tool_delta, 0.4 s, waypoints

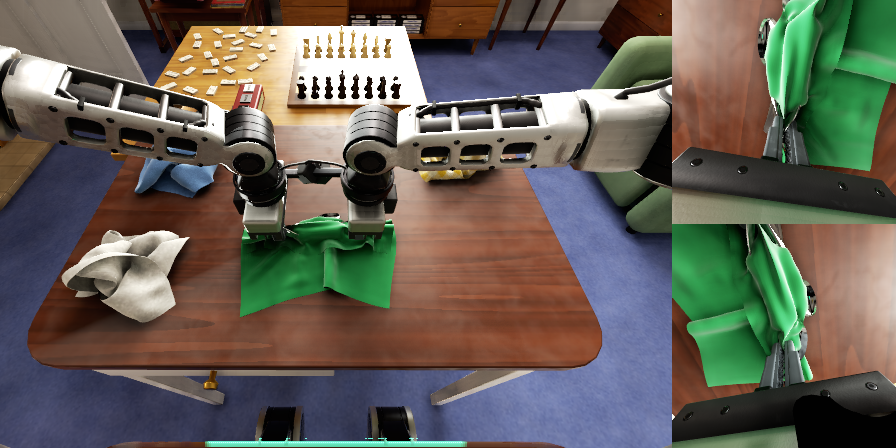R 40 435 298, -1 100 9, -1 -9 100, 4. L -100 441 301, 1 100 9, 0 9 -100, 6. Base. Head 0 54. Camera 1261, 0 81 58, 100 0 0

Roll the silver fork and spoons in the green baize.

R499499505501499501542 L500500500499499500539 B500500500 E501501
